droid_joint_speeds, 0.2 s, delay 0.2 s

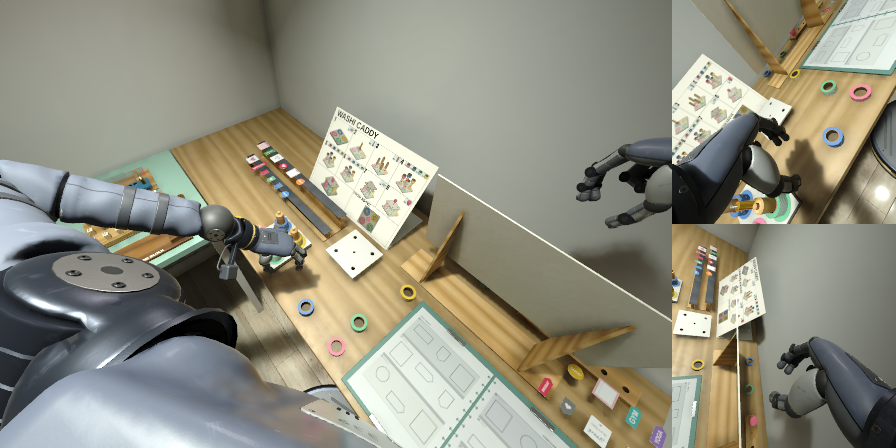R joints 95 54 -75 110 85 -72 23, 530 -171 442, 0 0 -100, 82 57 0, 35, tips 15 22 124, 24 72 125, 7 71 125, -10 40 66, -22 39 60. L joints 38 91 -83 124 68 -17 -10, 332 317 127, 0 0 -100, -69 73 0, 53, tips 15 -12 124, 24 -81 125, 6 -81 125, -10 -40 66, -21 -39 60. Torso joints 842. Base. Head 30 52. Camera 115 38 726, 53 31 -79, 50 -87 0

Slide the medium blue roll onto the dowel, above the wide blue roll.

[0.00, 0.01, 0.00, 0.01, 0.00, 0.00, 0.01, 0.65, 0.000, 0.000, 0.000, 0.000, 0.000, 0.000, 0.000, 0.000, 0.000, 0.000, 0.000, 0.000, 0.000, 0.000, 0.000, -0.03, -0.44, 0.01, -0.14, 0.50, -0.51, -1.37, 0.45, 0.000, 0.000, 0.000, 0.000, 0.000, 0.000, 0.000, 0.000, 0.000, 0.000, 0.000, 0.000, 0.000, 0.000, 0.000, 0.000, 0.000, 0.000, 0.00, 0.00, 0.00]
